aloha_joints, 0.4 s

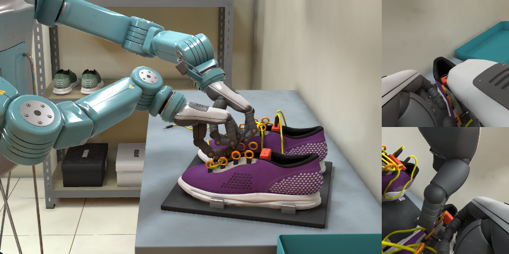R joints 64 7 -74 84 -2 -74 70, 613 32 98, 40 0 -92, 91 9 40, 0, tips 18 38 106, 19 51 108, 7 44 63. L joints 72 30 -71 88 48 -56 66, 612 69 109, -1 -40 -92, -100 1 1, 6, tips 18 -32 107, 18 -63 108, 6 -43 73. Torso joints 285. Base. Camera 834 -1166 555, -23 92 -31, 97 24 1
[1.263, 0.529, -1.232, 1.544, 0.832, -0.986, 1.152, 0.06, 0.018, -0.032, 0.107, 0.018, -0.063, 0.108, 0.006, -0.043, 0.073, 1.117, 0.115, -1.283, 1.474, -0.035, -1.289, 1.223, 0.00, 0.018, 0.038, 0.106, 0.019, 0.051, 0.108, 0.007, 0.044, 0.063, 0.285, 0.000, 0.000, 0.000]

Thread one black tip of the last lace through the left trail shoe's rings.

[1.212, 0.552, -1.167, 1.547, 0.905, -0.871, 1.159, 0.06, 0.018, -0.032, 0.107, 0.018, -0.063, 0.108, 0.006, -0.043, 0.074, 1.191, 0.097, -1.338, 1.463, 0.011, -1.407, 1.101, 0.00, 0.019, 0.048, 0.100, 0.021, 0.043, 0.101, 0.007, 0.044, 0.063, 0.286, 0.000, 0.000, 0.000]
